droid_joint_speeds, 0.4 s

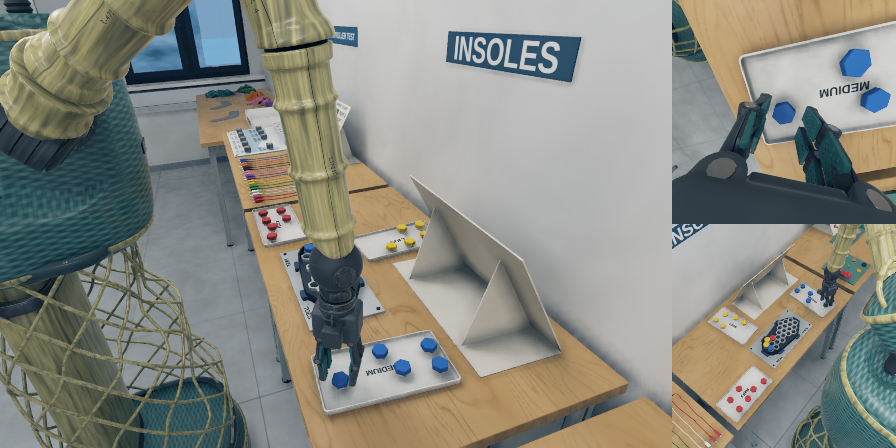R joints 132 32 -21 120 -38 -7 -56, 491 -532 55, -1 0 -100, 83 -56 -1, 43. Torso joints 807. Base. Camera 329 -1034 641, 28 84 -47, 94 -34 -4

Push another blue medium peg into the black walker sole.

[-0.09, 0.00, 0.03, -0.02, 0.00, 0.05, 0.01, 0.64, 0.000, 0.000, 0.000, 0.000]
